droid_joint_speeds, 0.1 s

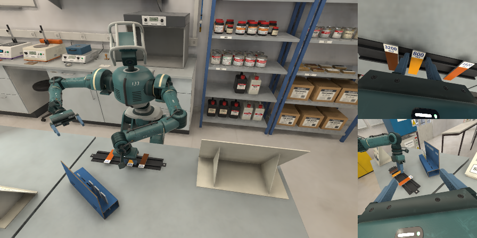R joints 44 84 -52 126 -37 19 -64, 442 -184 168, 52 82 -22, 84 -54 0, 110. L joints 85 31 -90 83 99 -96 -125, 471 147 26, -27 -2 -96, 6 -100 1, 42. Torso joints 350. Base. Camera 1051 521 751, -81 -16 -57, -21 98 2

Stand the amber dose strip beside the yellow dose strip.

[0.00, -0.01, 0.00, -0.01, 0.00, 0.01, 0.00, 0.00, -0.01, -0.01, 0.01, -0.05, 0.02, 0.00, -0.04, 0.81, 0.000, 0.000, 0.000, 0.00]
